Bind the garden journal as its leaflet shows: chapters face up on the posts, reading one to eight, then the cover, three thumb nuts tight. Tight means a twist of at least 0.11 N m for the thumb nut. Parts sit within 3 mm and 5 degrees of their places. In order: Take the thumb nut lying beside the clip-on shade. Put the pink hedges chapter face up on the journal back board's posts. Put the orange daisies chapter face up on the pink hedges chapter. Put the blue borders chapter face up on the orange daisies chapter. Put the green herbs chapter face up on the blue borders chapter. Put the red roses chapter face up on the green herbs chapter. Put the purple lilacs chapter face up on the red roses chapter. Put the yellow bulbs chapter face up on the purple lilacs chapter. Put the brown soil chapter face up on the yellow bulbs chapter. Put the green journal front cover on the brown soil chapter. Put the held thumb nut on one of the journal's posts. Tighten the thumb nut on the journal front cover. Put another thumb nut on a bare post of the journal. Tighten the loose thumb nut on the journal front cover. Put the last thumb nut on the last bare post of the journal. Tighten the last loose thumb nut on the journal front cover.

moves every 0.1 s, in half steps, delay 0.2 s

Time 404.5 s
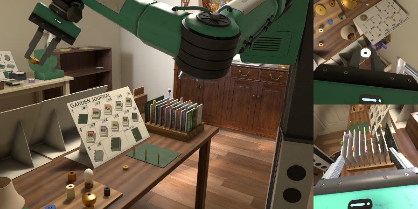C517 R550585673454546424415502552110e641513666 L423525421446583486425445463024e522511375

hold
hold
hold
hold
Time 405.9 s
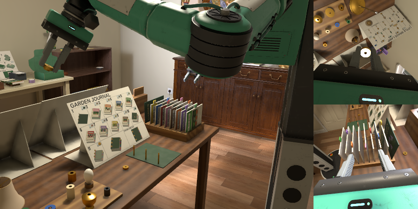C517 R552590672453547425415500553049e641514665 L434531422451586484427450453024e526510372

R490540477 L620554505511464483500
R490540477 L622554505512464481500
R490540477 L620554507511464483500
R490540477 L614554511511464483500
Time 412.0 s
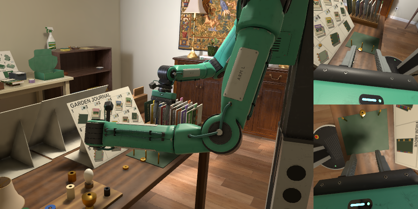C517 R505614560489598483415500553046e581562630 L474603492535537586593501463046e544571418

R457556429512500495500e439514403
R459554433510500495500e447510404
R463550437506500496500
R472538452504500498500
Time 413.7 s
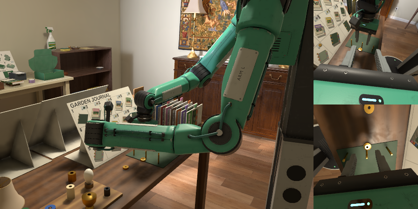C517 R488636533500600500415500553046e556565595 L474603492535537586593501463046e544571418

R500502502
R498510504
R498526504
R498538504
R500546504
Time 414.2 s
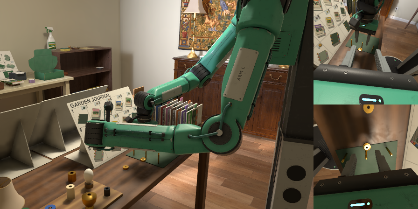C517 R488637533500600501415500553046e556565595 L474603492535537586593501463046e544571418

R502546502
R502540500
R502530502
R502518502
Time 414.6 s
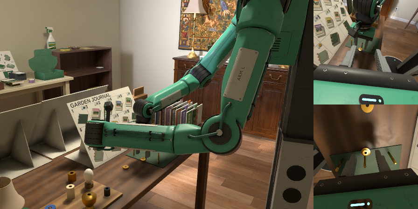C517 R487647534500600501415500553046e556566591 L474603492535537586593501463046e544571418

R502508500
R502502500e492494499
hold
hold
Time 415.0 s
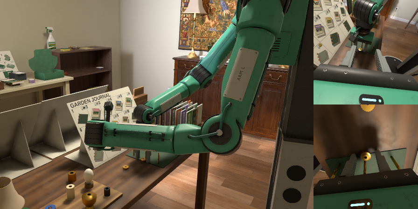C517 R487652534500600500415500553046e556566589 L474603492535537586593501463046e544571418

R502498500498500500460
R502498500500500500460
R502498502500500500460
R502498502500500500476
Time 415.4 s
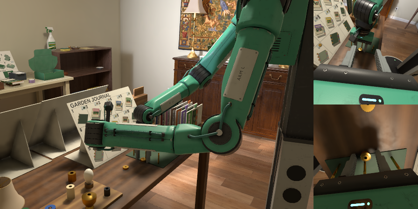C517 R487652534500600500415500553043e555565590 L474603492535537586593501462046e544571418

R502496502
R502486500
R502472500
R504454502
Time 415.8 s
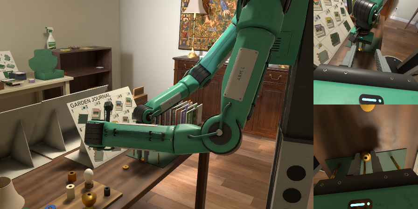C517 R487652534500600500415500553024e555565590 L474603492535537586593501462046e544571418

R504438502498500500500
R502434500492504497500
R504440500486510495500
R504448500481514492500
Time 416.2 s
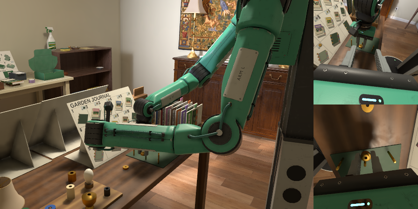C517 R487645534500600500415500553024e555564594 L474603492535537586593501462046e544571418

R506456498473518490500
R506460496469520490500e523510518
R504460496469520490500e525512514
R504458496471520490500
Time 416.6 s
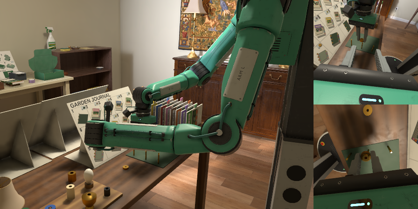C517 R488632533504599485421513560024e557564601 L474603492535537586593501462046e544571418

R504458498471520490500
R506458498469520490500
R504458498469522492500
R504462496469522492500
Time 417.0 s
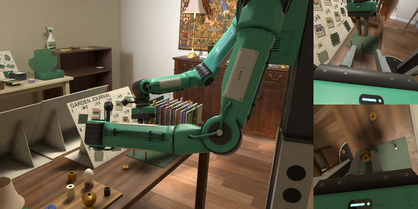C517 R488623532508592462433533566024e562566604 L474603492535537586593501462046e544571418

R504468496469520490500
R504472494469520490500
R505474492471520490500
R505478492471520490500
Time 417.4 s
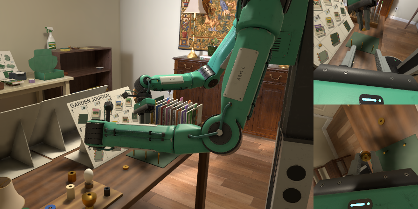C517 R489615532506580441447553566024e569569606 L474603492535537586593501462046e544571418

R504476494469520492500
R504476494469520492500e537520483
R504476496469522490500
R504474494469522490500 L506496506502500498500
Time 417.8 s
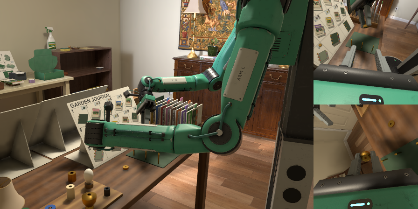C517 R489610530501564423461571559024e576572606 L474603492535537586593501462046e544571418

R502474494471520492500 L507492513506500496500
R502474496471520492500 L512488523510500495500
R502476498469520490500 L517484535515500493500
R502476498469520490500 L521480542519500493500
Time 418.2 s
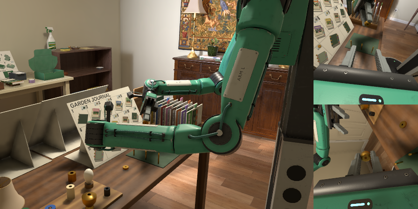C517 R490606529493548412474584548024e584576602 L474602493535536587593500462046e544571419

R502474498469520490500 L521478544521500494500
R502474498469522490500 L519478544523500492500
R500476498471522492500 L519478544521498492500
R502476498471520492500 L521480544521498492500
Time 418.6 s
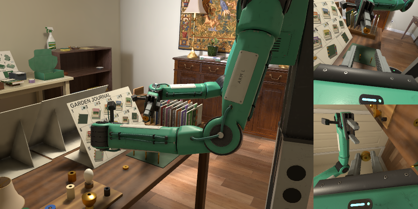C517 R490600528480525405488595527024e592579597 L478599501537521591593500462046e547574424

R502476500473518492500 L519480540519500491500
R502482500479514492500e523506466 L514486529514500495500
R500488502484510495500 L511490519510500497500
hold
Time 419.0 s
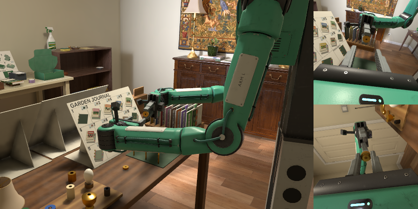C517 R489595528467506406498600507024e600582590 L482595510537505593593500463046e550577432

R502498500 L504498502
L502498502
hold
hold
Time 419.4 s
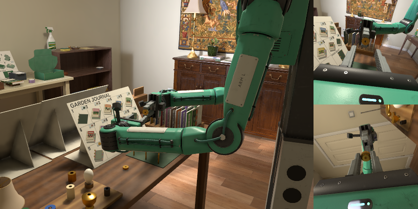C517 R489593528463500407500600500024e602582586 L483594513537500593593500463046e550578434

hold
hold
R504498498
hold
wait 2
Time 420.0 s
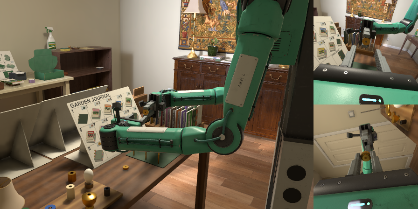C517 R489593528463500407500600500024e602582586 L483594513537500593593500463046e550578434

L507498511
L512496521
L517496533
L519496540
L517496535
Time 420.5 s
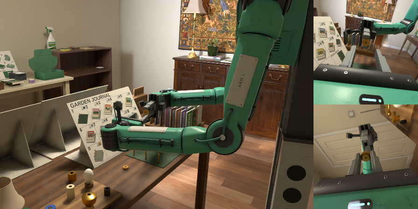C517 R489593528463500407500600500024e602582586 L484594514537500593593500463046e551578435

L514496527
L509498513
hold
L502498500
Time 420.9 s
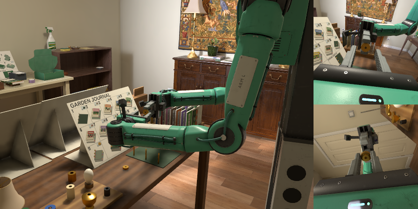C517 R489593528463500407500600500024e602582586 L487593522537500593593500463046e553579438

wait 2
L504498504
L505498510
L509498515
L509496517
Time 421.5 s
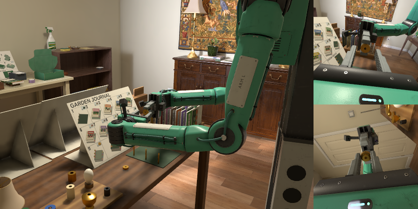C517 R489593528463500407500600500024e602582586 L488593523537500593593500463046e553580438

L507496515
L507498513
L505498508
hold
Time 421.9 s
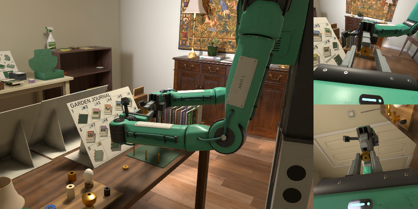C517 R489593528463500407500600500024e602582586 L489593526537500593593500463046e554580440

hold
L502498498500500500460
L502498498500500500460
L502498500500500500460
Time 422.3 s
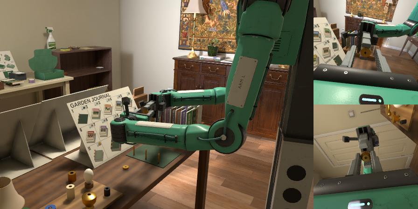C517 R489593528463500407500600500024e602582586 L489593528537500593593500463046e554580441

hold
hold
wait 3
L504500500
hold
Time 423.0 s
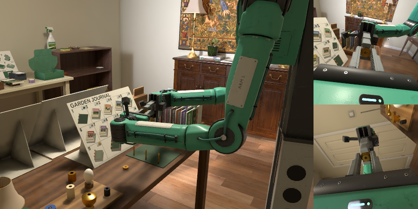C517 R489593528463500407500600500024e602582586 L489593527537500593593500463024e554580440

hold
L504498500
hold
R500498500500500500516
hold
R502498500
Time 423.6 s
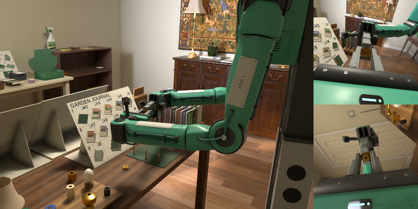C517 R490593528463500407500600500026e602582586 L489593527537500593593500463024e554580440

hold
R504498502
R507498509
R510496521
R517494537500500502500
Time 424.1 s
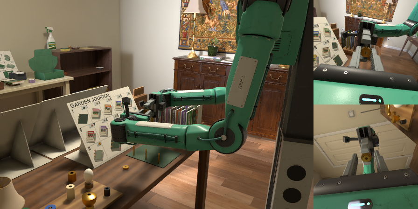C517 R489593528463500407500600500040e602582586 L490593527537500593593500463024e554580440

R524488554504500506500
R529474566509498513500
R534462577515496517477e526490554 L502500500
R538458581518494521500e528488558 L500506498496502504500
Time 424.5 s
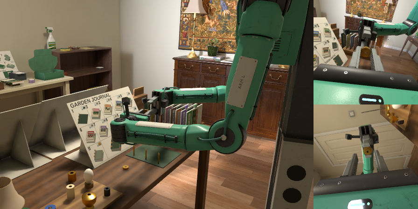C517 R493592537463501407497600503040e606582591 L489593527537500593593500463024e554580440

R540458583522494526500e529484562 L496512496490502505500
R544464584524494528500e533480563 L493524491479502510500
R550474582524494530500e538478559 L489534489473504514500
R552480582524494530500e542476555 L485540487469504516500
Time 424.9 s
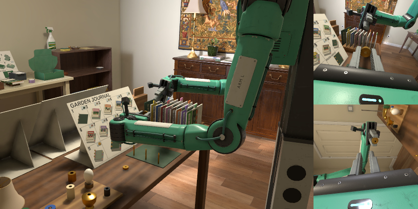C517 R501583555465510407480596518017e613579604 L489595527538506592592501462024e553580440

R552482584524494528500e540474551 L485542487467504515500
R552484582524492528500 L485540485467504515500
R550482582524492528500 L485540485467504515500
R550482580522494528500 L485540483467506515500
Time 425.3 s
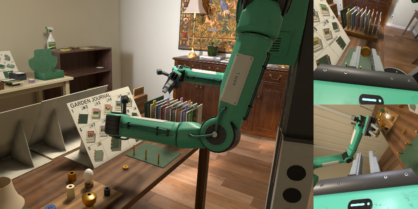C517 R511579572466519408462587532017e623574617 L486603525539529588591502459024e547577435

R546484574520494526500 L487542485467506515500
R536488557517496519500 L489542489467504517500
R523492536511496513500e515488511 L494542494467504517500
R513496515 L500542496469504516500
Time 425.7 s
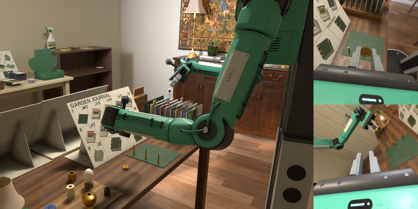C517 R522575591465528411442569544017e633567626 L482614521537556574589501455024e541575432

L504540498471504514500
R500498498 L504530500477504510500
L504518500485502507500
hold
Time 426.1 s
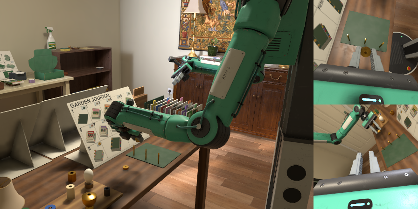C517 R525575595465530411439565545017e635565628 L481623521531575558588500452024e538573432

R502498498 L502500498498500502500
hold
hold
hold
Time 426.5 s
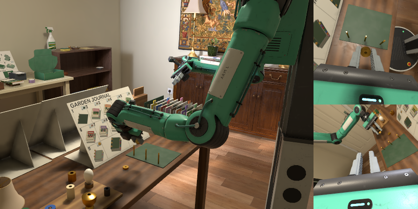C517 R525575595466530411439565545017e635565628 L481624521529579554588500452024e537573433

hold
hold
R500498496
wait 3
R504500500
R506504504502498502500
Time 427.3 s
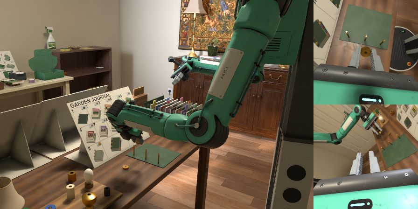C517 R524575594466530411439565545017e635565628 L481624521530579554588500452024e537573433

R509514515504496506500e503488518
R512524527503494510500e506476533
R519536542505492512500e507468541
R524544556507492517500e506460547
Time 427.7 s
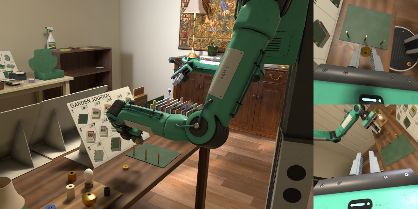C517 R525577597466530411436562545017e636564629 L481624521530579554588500452024e537573433

R529548570509492519500e508452555 L502500498
R534550585510492521500e508444559
R539548597514494523500e505438561
R542544610516498525500e505430561
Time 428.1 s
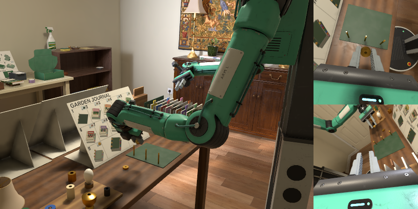C517 R531587611468530410426551543017e638555639 L481625521530579554588500452024e537573433

R545536620520500526500e504428556
R544528626524502526500e502428552
R543518624524502524500e498432546
R541508618526502522500e497436540
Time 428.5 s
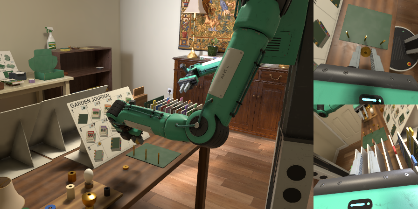C517 R540596636463535414418530548017e640540652 L481625521530579554588500452024e537573433

R538500603525502520500e498442532
R532496585521502516500e496454524
R523494564517500511500e497466516
R515494539512500507500e497480510
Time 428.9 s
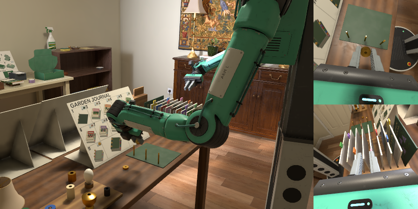C517 R548598661455543422415508553017e640526661 L481625521530579554588500452024e537573433

R509496517506500502500
hold
hold
hold
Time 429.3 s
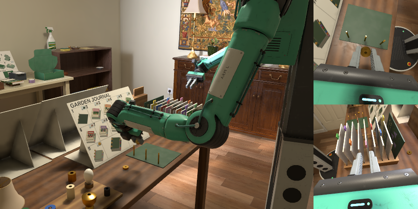C517 R551598669453547425415500553017e640521663 L481625521530579554588500452024e537573433

hold
hold
R500496496
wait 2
R499504492
R495516486
R490530477
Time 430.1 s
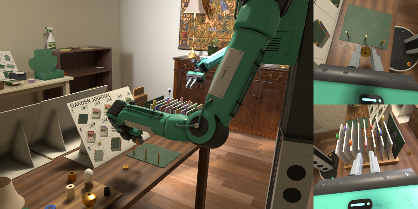C517 R551598668453547425415500553017e640521663 L481625521530579554588500452024e537573433

R484542469 L500498498
R481546466
R481548464502500502500
R481550462
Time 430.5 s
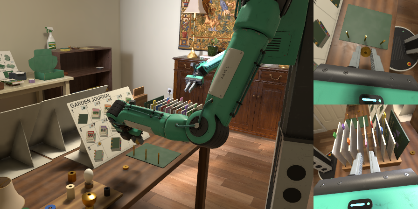C517 R548604664454547425415501553017e638527661 L481625521530579554588500452024e537573433

R481550462
R477542460
R477534458
R479528460
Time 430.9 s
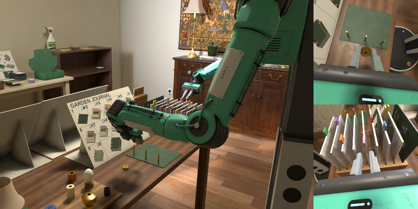C517 R544614658453547425415500553017e634536657 L481625521530579554588500452024e537573433

R481522464
R488510475
R495504486
hold
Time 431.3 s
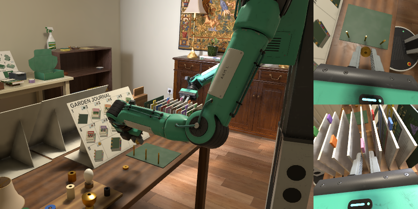C517 R538622649453547425415500553017e631542654 L481625521530579554588500452024e537573433

hold
R500498498500500500483
hold
hold
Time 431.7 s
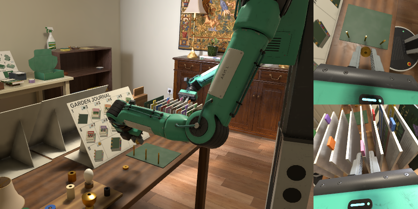C517 R538623647453547425415500553017e631543653 L481625521530579554588500452024e537573433

hold
R504496496
R502486496
R502474496
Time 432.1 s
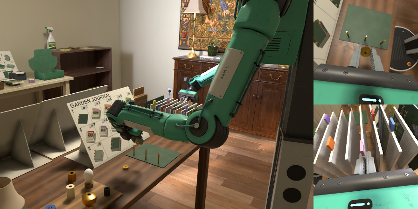C517 R537623647453547425415500553005e631543653 L481625521530579554588500452024e537573433

R502454498
R502434496496500502500
R502416496492500505500
R500406496487498507500
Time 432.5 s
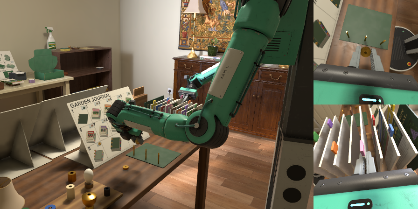C517 R537618647453547426415499553005e633539655 L481625521530579554588500452024e537573433

R500396498483498511500
R500390496481500513500
R501392492479502512500
R501400486477502510500e519460512
